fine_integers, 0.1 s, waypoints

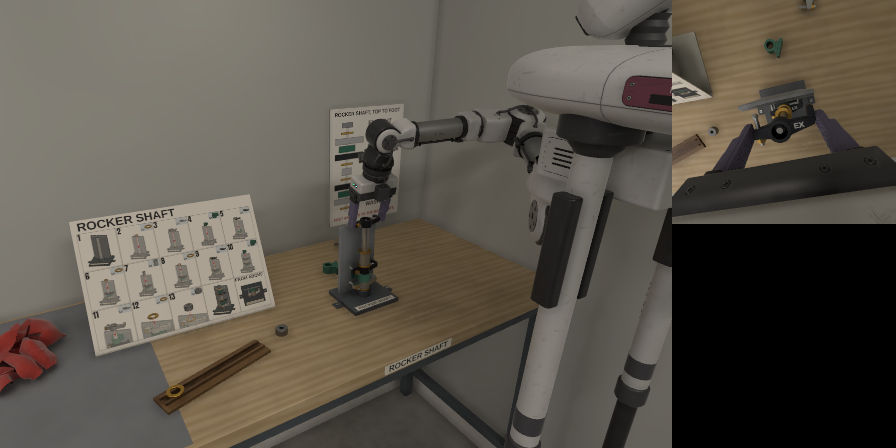R 655 173 226, 21 2 -98, 10 -100 0, 82. Base. Camera -278 735 654, 83 -42 -38, -45 -89 1
65496,17282,22586,-31077,-1508,-3364,8155,0,0,0

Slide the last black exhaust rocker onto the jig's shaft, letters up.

65496,17282,19586,-31042,-1706,-3227,7361,21,1,0
